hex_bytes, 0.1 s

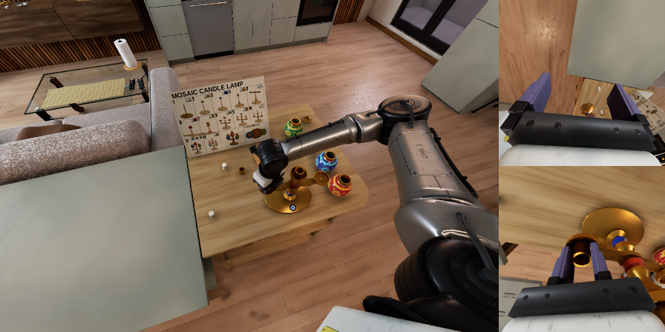R 63 597 304, 0 100 0, 75 0 66, 30. L -405 311 -81, 0 100 0, -35 0 94, 94. Base. Camera 755, 0 84 54, 100 0 0

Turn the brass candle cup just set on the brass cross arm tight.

800800800801802A87FFF800800800800800800000800800800
